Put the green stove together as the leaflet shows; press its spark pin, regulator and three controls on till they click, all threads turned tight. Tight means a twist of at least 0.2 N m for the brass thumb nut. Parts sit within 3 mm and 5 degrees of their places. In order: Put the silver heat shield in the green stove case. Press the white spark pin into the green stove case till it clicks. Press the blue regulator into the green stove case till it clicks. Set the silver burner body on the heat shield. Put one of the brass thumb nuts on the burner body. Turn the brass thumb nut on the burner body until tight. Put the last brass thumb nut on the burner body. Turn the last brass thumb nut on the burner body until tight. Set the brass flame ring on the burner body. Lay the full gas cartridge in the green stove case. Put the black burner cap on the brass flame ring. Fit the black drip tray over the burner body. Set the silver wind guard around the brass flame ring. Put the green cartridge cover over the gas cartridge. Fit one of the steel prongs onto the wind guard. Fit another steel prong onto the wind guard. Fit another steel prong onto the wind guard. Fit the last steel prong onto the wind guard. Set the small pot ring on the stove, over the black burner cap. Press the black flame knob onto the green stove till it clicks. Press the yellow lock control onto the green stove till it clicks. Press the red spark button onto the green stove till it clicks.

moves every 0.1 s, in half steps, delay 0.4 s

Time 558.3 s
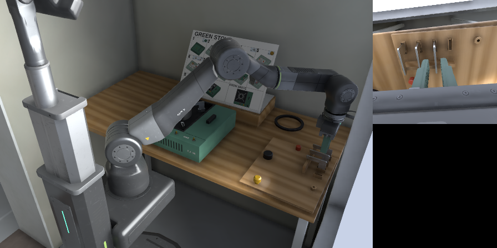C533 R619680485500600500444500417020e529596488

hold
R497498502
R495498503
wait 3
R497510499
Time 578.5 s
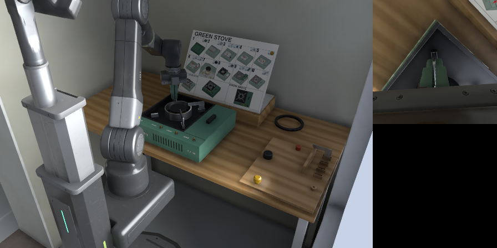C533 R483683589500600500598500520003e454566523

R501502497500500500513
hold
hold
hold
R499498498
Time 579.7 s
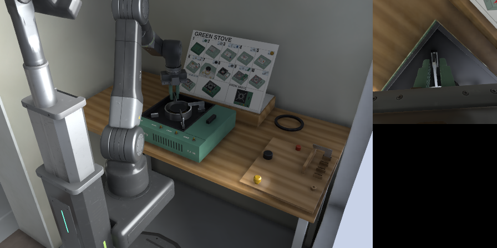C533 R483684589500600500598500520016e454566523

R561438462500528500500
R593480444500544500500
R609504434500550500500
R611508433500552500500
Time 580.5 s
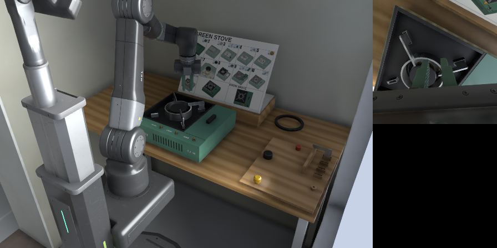C533 R505669576499600501599501487020e461562510

R609508434499552498500
R608510435499550498500
R608510435499550498500
R608510435499550498500
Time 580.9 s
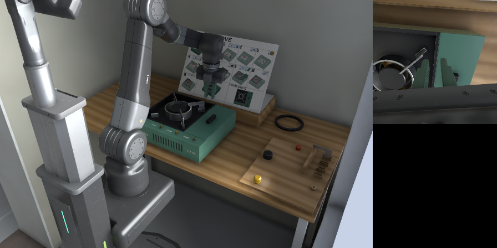C533 R528671562499600501587501451020e471563509

R608508435500550500500
R608508435500550500500
R608508435499550498500
R607508433499552498500
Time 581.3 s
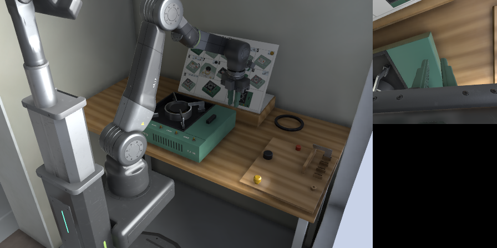C533 R551673548499600501563501422020e484567508

R607508433499550498500
R606508436499550498500
R606508436499550498500
R606508436499550498500
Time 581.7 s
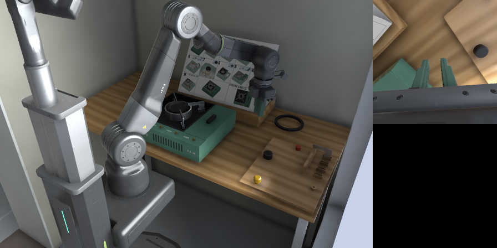C533 R575675535499600501530501405020e499574506

R606508436500550500500
R606508436502550499500
R603508435501550497500
R595508440499546498500
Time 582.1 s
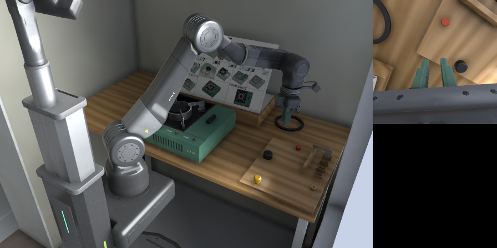C533 R598677521500600500493500400020e516586503

R571506455499534498500
R546502471499522498500
R520496487499512498500
hold
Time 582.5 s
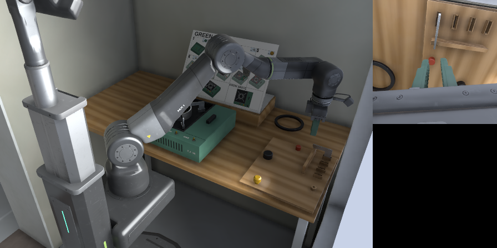C533 R621679507500600501457500410020e532603498

R499498498
hold
R497500499
R497512502
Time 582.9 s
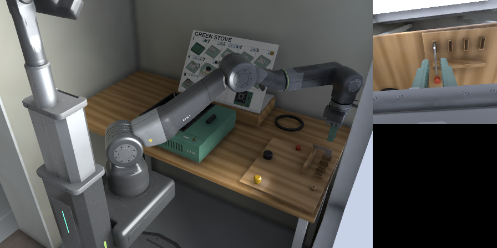C533 R630680502500600500444500417020e537611497

R497524502
R496538500502498499500
R496546500
R497548499
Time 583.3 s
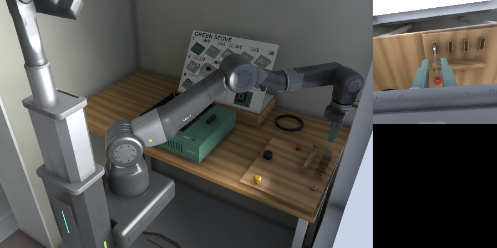C533 R630680502500600500444500417020e537611497

R497544499
R497538499
R497530499
R497516499
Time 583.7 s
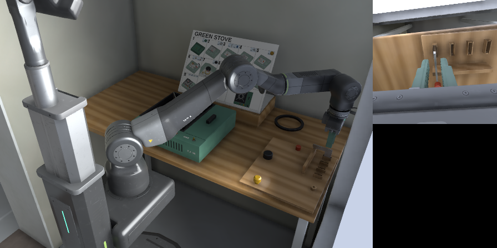C533 R629689502500600501445501417020e538613497

hold
hold
R497496499500500500480
hold
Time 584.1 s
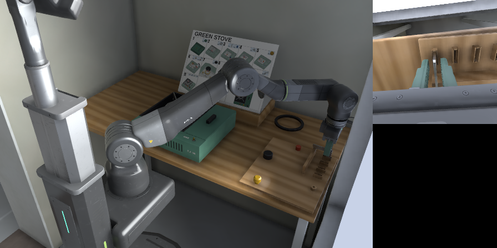C533 R629697502500600501445501417020e539615497

hold
hold
hold
hold
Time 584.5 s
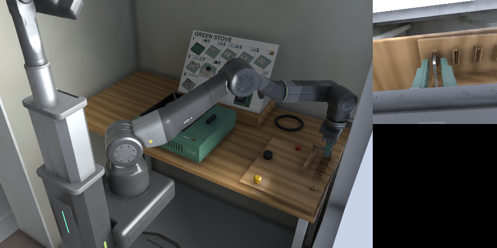C533 R629697502500600501445501417010e539615497

hold
hold
R496498500
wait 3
R496478500
R494454501
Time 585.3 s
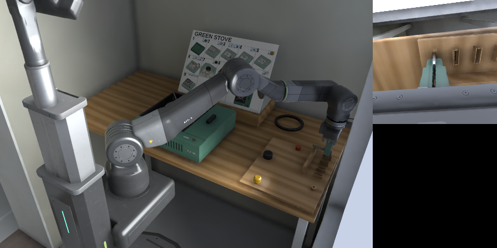C533 R629697502500600500445501417003e539614497

R484418505500492500500
R468396509500480500500
R439396519500460500500
R412416529500442500500
R396444537500430500500
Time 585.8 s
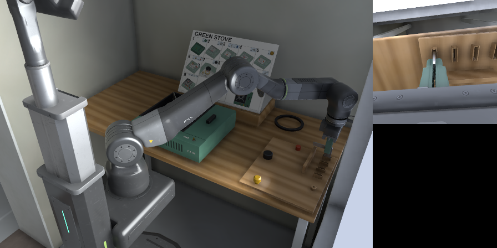C533 R629691502500600500445501416003e537610497

R389466537500426500500
R389484537498426501500
R389490537498426501500
R389494537501424502500
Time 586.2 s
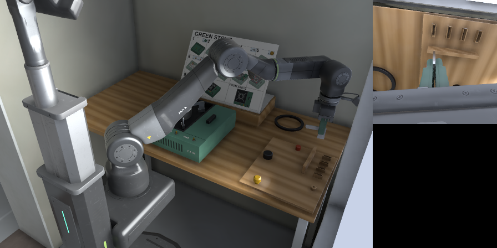C533 R615672507501600501476501403003e522590498

R387494538501424502500
R387494538500424500500
R387494538500424500500
R389494537500426500500
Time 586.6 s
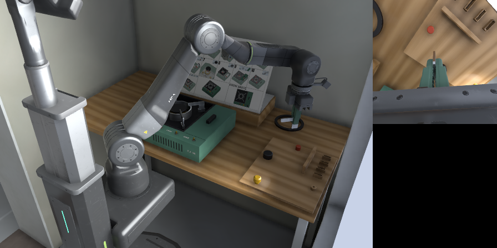C533 R591669515500600500531500405003e504575499

R389494537500426500500
R389494537501424502500
R389494537499424503500
R389496537498426501500
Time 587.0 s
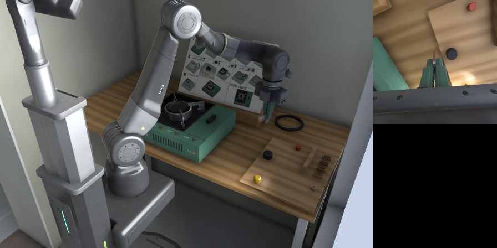C533 R568668523500600500577500436003e487566499

R389496537500426500500
R389494537501426502500
R389494537501424502500
R389496537501424502500
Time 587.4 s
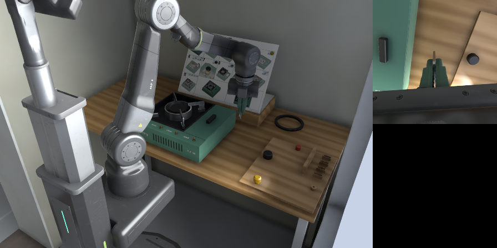C533 R544667531500600500599500486003e471560497

R389496537501426502500
R390496539501426502500
R390496539500426500500
R391496538500426500500
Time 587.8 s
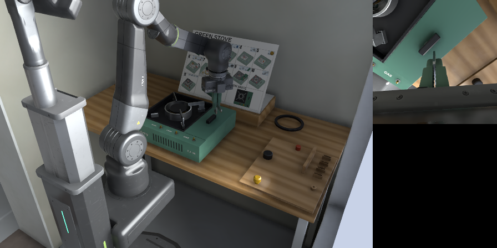C533 R520667539500600499591500541003e458556492

R391496538499424503500
R390502539499424503500
R391510540501426502500
R396528537501430502500
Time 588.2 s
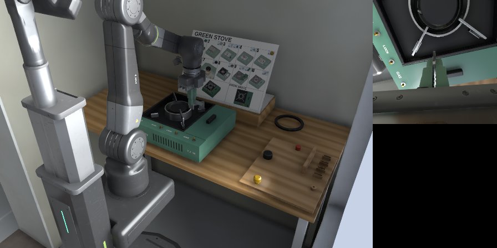C533 R497666547501600499556500583003e450555487

R408546534499438503500
R443552522499460503500
R476546510501484502500
R497526502
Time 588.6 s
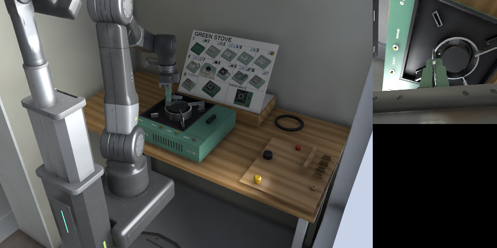C533 R474668555501600499504501600003e446555487

R500508500
hold
R500500500500500500500
hold
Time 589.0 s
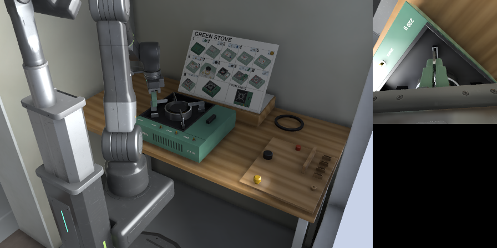C533 R463678559500600499479501598003e445556494

R503504501
R504508500
R502510499
R500508500
R500508500
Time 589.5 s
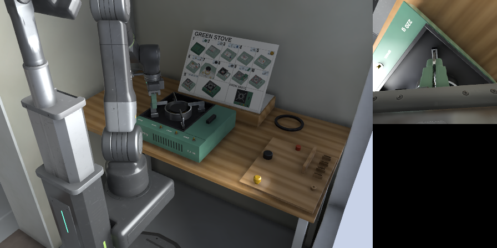C533 R463678559500600499479501598003e445556495

R502510499
R501510497
R499510498
R499510498
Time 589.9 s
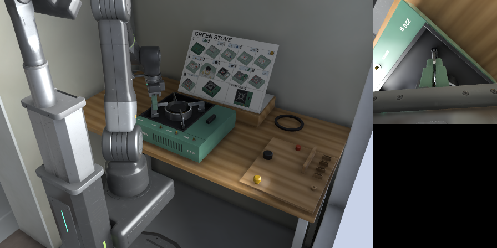C533 R464680559500600499479501598003e446557497

R499510498
hold
hold
R500502500501500502510
